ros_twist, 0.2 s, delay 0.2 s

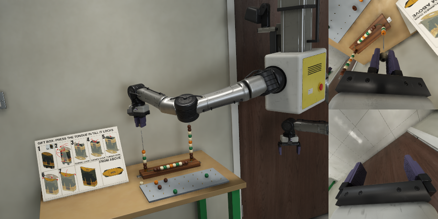R 140 -220 721, 0 0 -100, 78 62 0, 94. L 557 564 1046, 0 0 -100, 96 27 0, 19. Base. Camera -704 1537 1503, 72 -65 -24, -69 -72 -9

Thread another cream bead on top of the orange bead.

right_twist: {linear: {x: 0.000, y: 0.000, z: 0.000}, angular: {x: 0.00, y: 0.00, z: 0.00}}
right_gripper: {position: 0.094}
left_twist: {linear: {x: 0.003, y: 0.007, z: -0.049}, angular: {x: 0.00, y: 0.00, z: 0.00}}
left_gripper: {position: 0.015}
cmd_vel: {linear: {x: 0.000, y: 0.000}, angular: {z: 0.00}}
